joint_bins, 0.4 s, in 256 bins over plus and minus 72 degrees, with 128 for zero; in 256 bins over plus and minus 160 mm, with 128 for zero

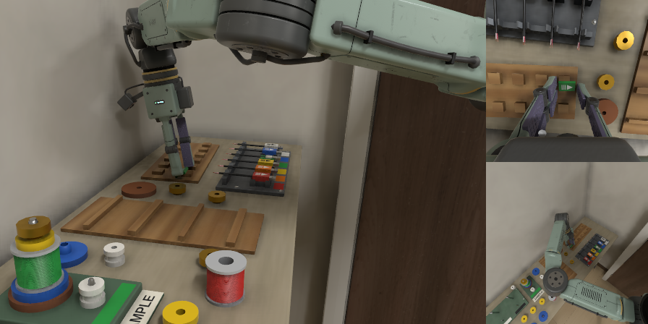R joints -38 101 96 87 69 91 -61, 743 -58 33, -20 -3 -98, -23 97 2, 35. Torso joints 618. Base. Camera 420 617 276, 27 -91 -30, -96 -29 4

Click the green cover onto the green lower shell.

128 128 128 128 128 128 128 48 128 128 128 128
